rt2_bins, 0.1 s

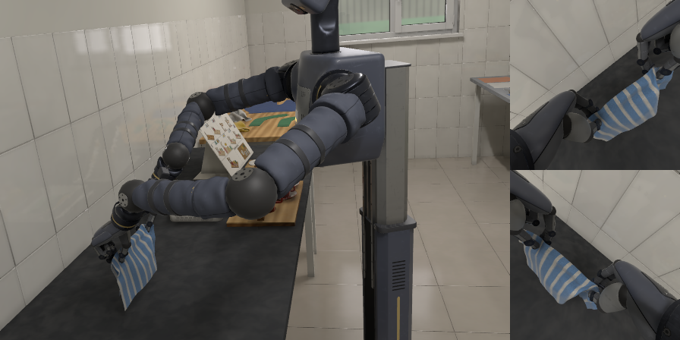R 570 -48 164, 2 11 -99, 99 -16 0, 0, tips 17 45 122, 22 57 125, 6 55 124, -10 43 56, -22 42 51. L 627 105 158, -6 -13 -99, -87 49 -1, 0, tips 18 -47 120, 24 -59 126, 7 -57 125, -10 -43 56, -22 -42 51. Base. Camera 438 1222 706, -14 -94 -31, -98 17 -8

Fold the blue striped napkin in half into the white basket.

0 128 127 129 128 128 128 255 128 128 128 128 128 128 128 128 128 128 128 128 128 128 128 128 128 129 128 128 128 255 128 128 128 128 128 128 128 128 128 128 128 128 128 128 128 128 128 128
